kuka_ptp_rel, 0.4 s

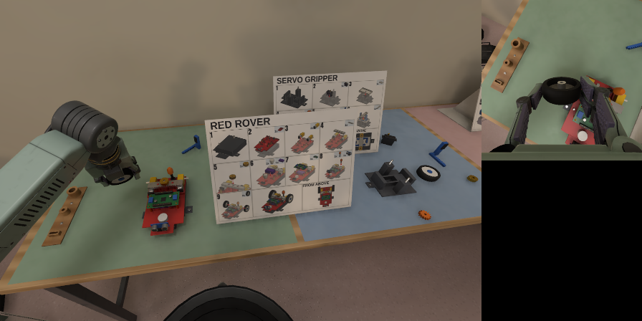R joints -91 89 73 123 105 93 -54, 654 261 140, 37 23 -90, 44 -90 -4, 63. Torso joints 621. Base. Head -8 45. Camera 236 -11 573, 70 -10 -71, -14 -99 0

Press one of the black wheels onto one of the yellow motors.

PTP_REL {A1 5.52, A2 -2.30, A3 -3.01, A4 7.22, A5 -0.42, A6 4.09, A7 -37.95}
GRIP(52.2)
